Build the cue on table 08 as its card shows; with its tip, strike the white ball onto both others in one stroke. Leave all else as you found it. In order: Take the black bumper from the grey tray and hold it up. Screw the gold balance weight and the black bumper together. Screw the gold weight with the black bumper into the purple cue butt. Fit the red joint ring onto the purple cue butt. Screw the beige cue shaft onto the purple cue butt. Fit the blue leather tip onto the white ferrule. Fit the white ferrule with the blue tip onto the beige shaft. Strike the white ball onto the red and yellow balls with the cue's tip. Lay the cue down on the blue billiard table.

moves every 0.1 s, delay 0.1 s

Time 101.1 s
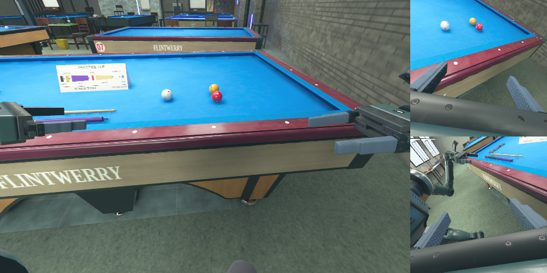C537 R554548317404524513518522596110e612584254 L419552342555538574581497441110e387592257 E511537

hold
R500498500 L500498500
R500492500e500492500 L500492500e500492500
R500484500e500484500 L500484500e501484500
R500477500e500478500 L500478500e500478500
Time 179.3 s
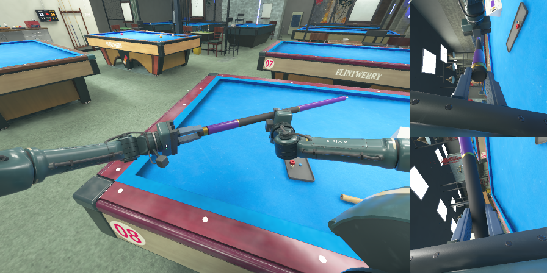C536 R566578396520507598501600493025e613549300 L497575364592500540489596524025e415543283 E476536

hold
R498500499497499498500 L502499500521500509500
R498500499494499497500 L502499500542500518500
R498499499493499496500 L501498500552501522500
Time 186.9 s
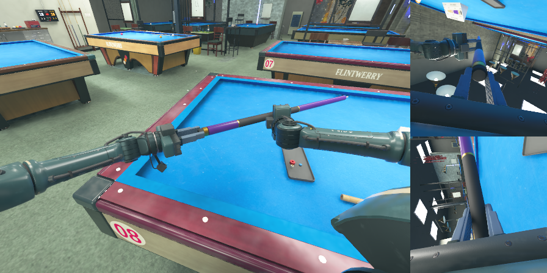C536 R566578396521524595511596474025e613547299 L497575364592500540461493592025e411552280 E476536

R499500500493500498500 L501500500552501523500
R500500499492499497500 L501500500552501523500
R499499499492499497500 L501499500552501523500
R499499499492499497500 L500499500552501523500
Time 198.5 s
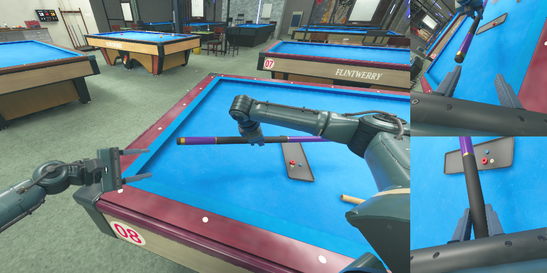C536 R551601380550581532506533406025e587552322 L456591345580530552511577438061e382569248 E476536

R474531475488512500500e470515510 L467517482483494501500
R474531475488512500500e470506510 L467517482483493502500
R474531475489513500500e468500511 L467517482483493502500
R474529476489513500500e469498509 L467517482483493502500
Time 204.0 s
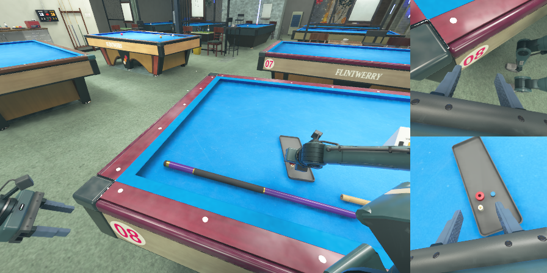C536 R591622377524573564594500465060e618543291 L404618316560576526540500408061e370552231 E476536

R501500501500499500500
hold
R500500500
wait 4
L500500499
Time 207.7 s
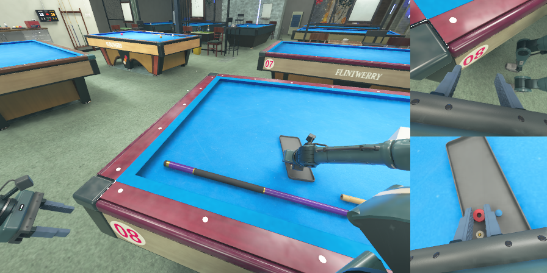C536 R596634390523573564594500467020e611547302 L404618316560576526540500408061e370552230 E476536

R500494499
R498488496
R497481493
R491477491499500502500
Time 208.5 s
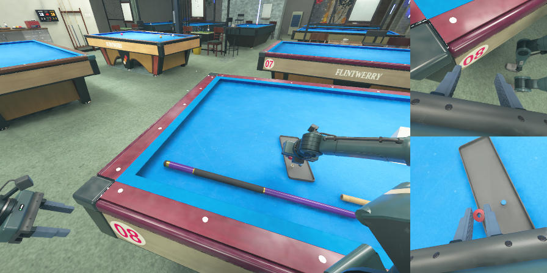C536 R587621384517577561594507465020e616544295 L404618316560576526540500408061e370552230 E476536

R451483485492501515500
R447483484491501516500
R446483483491501517500
R445483483491501517500e494495511
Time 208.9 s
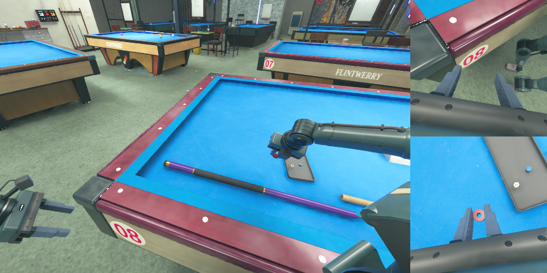C536 R566613377500586551590523462020e616543296 L404618316560576526540500408061e370552230 E476536

R446483483491501517500e493495512
R446482484492501517500e492496513
R447483484492502516500e492498513 L500501500
R446481484491502516500e490497515
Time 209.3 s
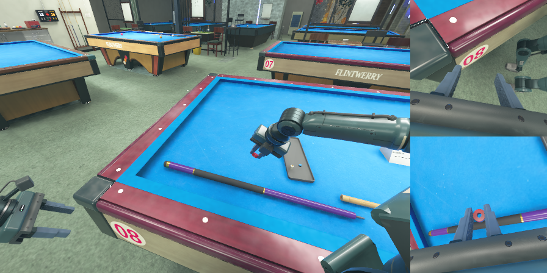C536 R543606370479589541581539457020e613542300 L404619316560576526540500408061e370553231 E476536

R446481483491501517500e488497515
R446481484492501517500e487497514
R446481484492501517500e485496515
R446480484491501517500
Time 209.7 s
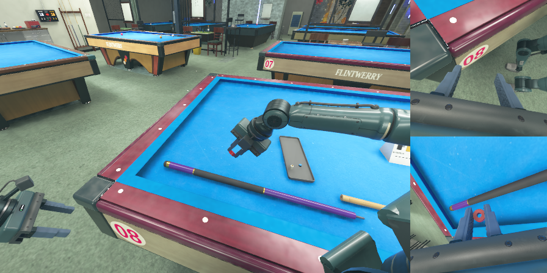C536 R520598363459586530569551449020e608540307 L404619316560576526540500408061e370553231 E476536

R447480483491501516500
R448480484492501516500
R450481485492501516500
R458484488493501513500
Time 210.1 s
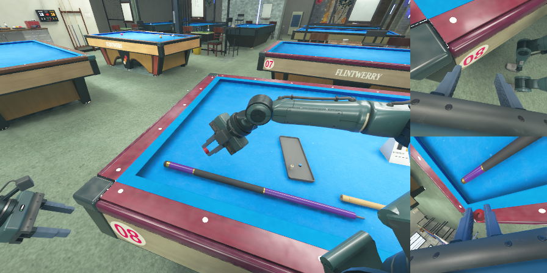C536 R498590356440577521555559441020e601540314 L404619316560576526540500408061e370553231 E476536

R471489491496501509500
R484493495498501505500
R494497498499500503500e498497502 Le500501500
hold
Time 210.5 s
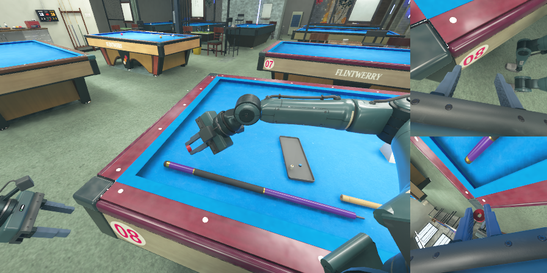C536 R486585353431571517547561437020e596540318 L404619316560576526540500408061e370553231 E476536

hold
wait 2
B499499499
B495497491
B488492476
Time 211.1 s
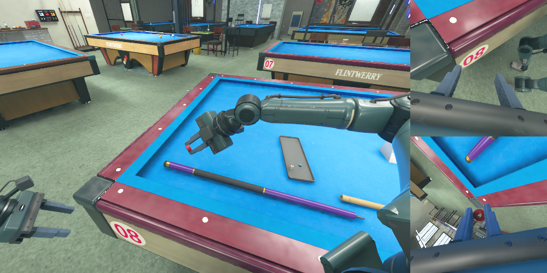C536 R487585353431570517547562437020e596539318 L404619316560576526540500408061e370553231 E476536

B480487459
B472483445
B467480435
B465479431
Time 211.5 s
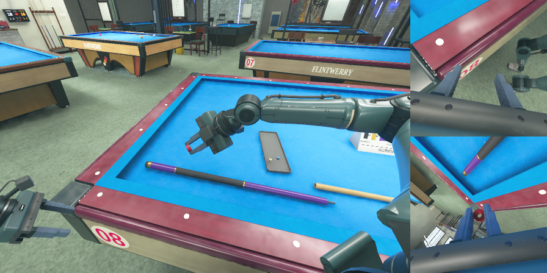C536 R487586353431570517547562437020e596539318 L404619316560576526540500408061e370553230 E476536

B465480432
B469482439
R499500499 B474484449
B482489464
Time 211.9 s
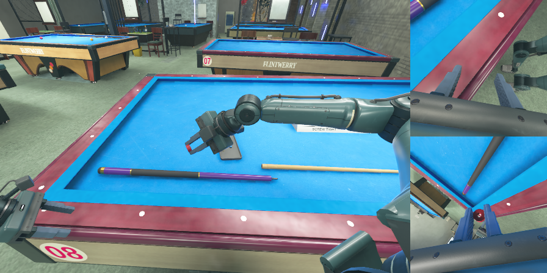C536 R486585353431570517547562437020e595540318 L404619316560576526539500408061e369553231 E476536

B491494481
R498500500500500499500 B499497492
R498501501 B505494490
B510486479
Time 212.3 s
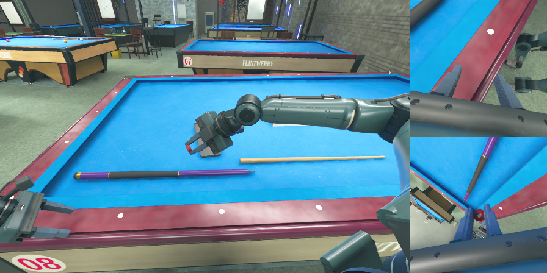C536 R487585353431570517547562437020e596540318 L404619316560576526540500408061e370553231 E476536

B513478467
B515472458
B517468451
B519466447
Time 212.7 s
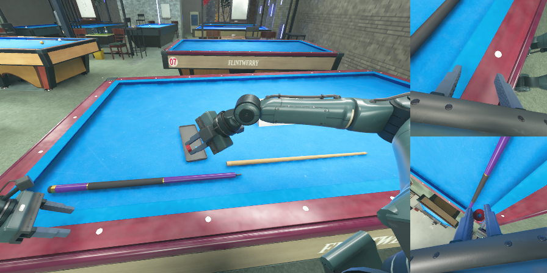C536 R487586353431571517547561437020e596539318 L404619316560576526540500408061e370553231 E476536

B520465445
B520465446
B519467449
B517470455
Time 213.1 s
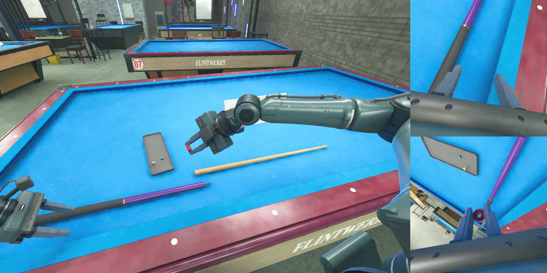C536 R487586353431570517547561437020e596539318 L404619316560576526540500408061e370553231 E476536

B514476462
B510482471
B506489482
hold
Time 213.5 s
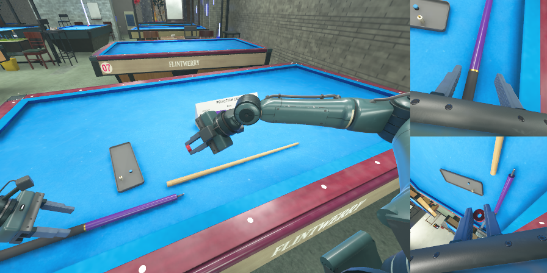C536 R486586353431570517547561437020e595539318 L404619316560576526540500408061e369553230 E476536

hold
hold
hold
hold
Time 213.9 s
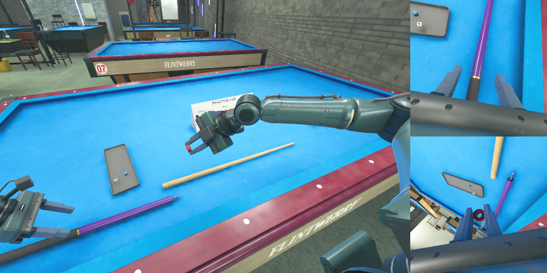C536 R487585353431570517547561437020e596539318 L404619316560576526540500408061e370553231 E476536

L504504502500500500478
L509509504
L516515507
L521518509
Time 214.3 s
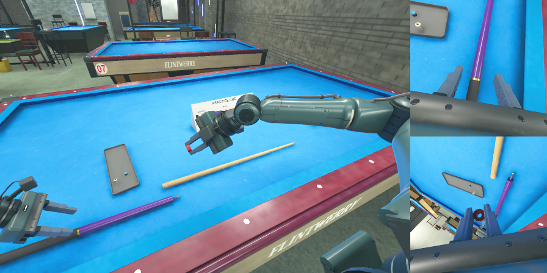C536 R487585353431570517547561437020e596539318 L406621317560576526540500408052e370554232 E476536

L522520509
L520520509
L516517508
L513515506
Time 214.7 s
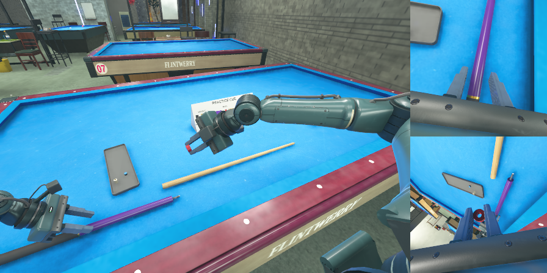C536 R487586353431570517547561437020e596539318 L415629320560576526540500408039e373558237 E476536

L509512504
L506511502
L504508501
L503505501
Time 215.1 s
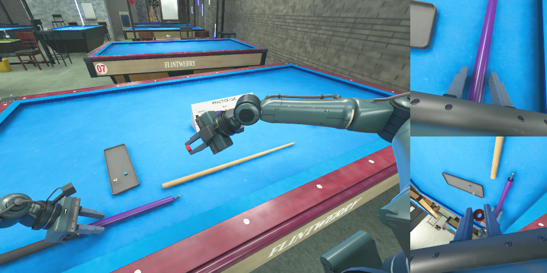C536 R487585353431570517547561437020e596539318 L419634322560576526540500408039e375561241 E476536

L502503501
hold
hold
L502501501500500500461
L502500501
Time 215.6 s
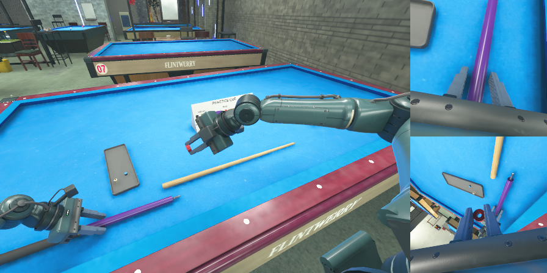C536 R487585353431570517547562437020e596539318 L419635323560576526540500408039e375562241 E476536

hold
hold
hold
L500499500
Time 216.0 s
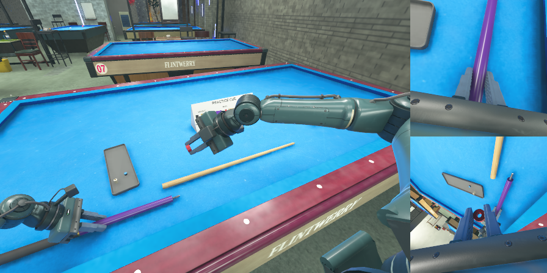C536 R487585353431570517547561437020e596539318 L420635323560576526540500408023e375562241 E476536

L500495500500500499500
L499490500501500498500
L498481500502500496500
L498475499502500495500
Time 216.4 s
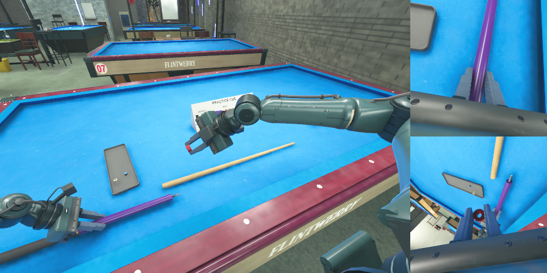C536 R487585353431570517547561437020e596539318 L420632322561575527540500408023e375561240 E476536

L497471499503500494500
L496471499503500494500
L496471498503500494500
L496472498502500494500e495491492
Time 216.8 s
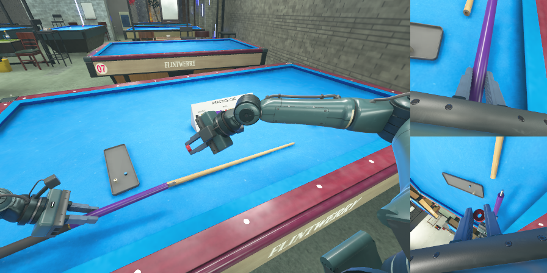C536 R487585353431570517547562437020e596539318 L418620322568567530540501408023e373559236 E476536

R497501499 L495472498502500494500
R494502497 L495472498502500494500
R488504494 L495473498503500494500
R484505492 L495475498503500495500
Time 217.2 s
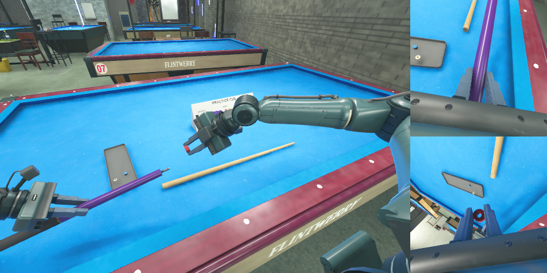C536 R485586352431570517547562437020e595539319 L416608321573560532540500408023e371556232 E476536

R482506492 L497481498502500496500
R482505492 L498488499
R486504494 L499494500500500499500
R492502496
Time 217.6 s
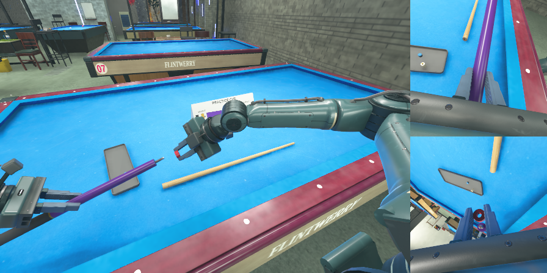C536 R477588349431571517547561437020e589540322 L415601320577555533540500408023e370555229 E476536

R497501499
hold
R500500500
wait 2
R498498499
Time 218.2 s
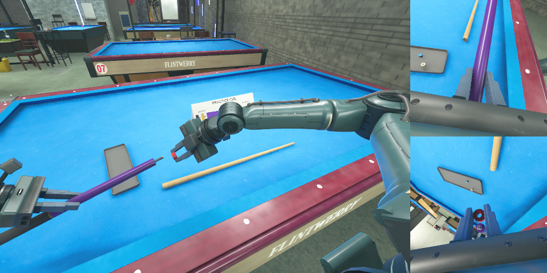C536 R476589348431570517547562437020e588540323 L415601320577555533540500408023e370555229 E476536

R496496497
R492493494
R490492493
R491493493
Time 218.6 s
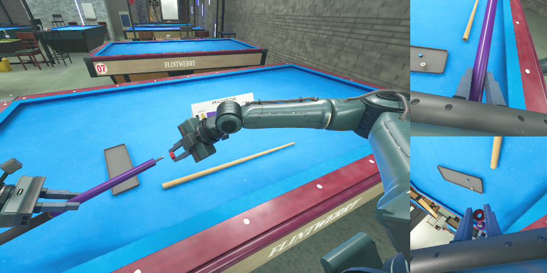C536 R474587347431570517547562437020e586540324 L415601320577555533540500408023e370555229 E476536

R494495495500501500500
hold
hold
hold
